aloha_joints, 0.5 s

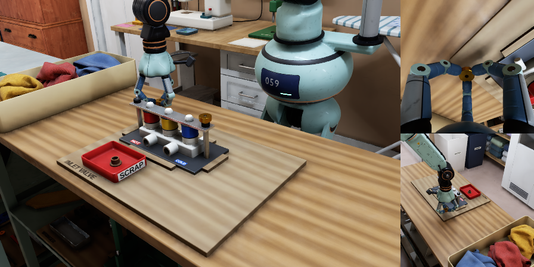R joints 13 36 101 3 36 -34, 480 -114 49, 0 0 -100, 95 32 0, 21, tips 0 -19 131, 15 8 132, -16 9 132. Torso joints 270. Base. Camera 1068 603 436, -64 -62 -46, -68 73 -4
[0.223, 0.624, 1.754, 0.054, 0.623, -0.593, 0.15, 0.000, -0.019, 0.131, 0.015, 0.008, 0.132, -0.016, 0.009, 0.132, 0.270, 0.000, 0.000, 0.000]

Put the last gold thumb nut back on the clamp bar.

[0.193, 0.576, 1.641, 0.043, 0.781, -1.454, 0.04, 0.000, -0.014, 0.129, 0.006, 0.004, 0.126, -0.007, 0.004, 0.126, 0.270, 0.000, 0.000, 0.000]
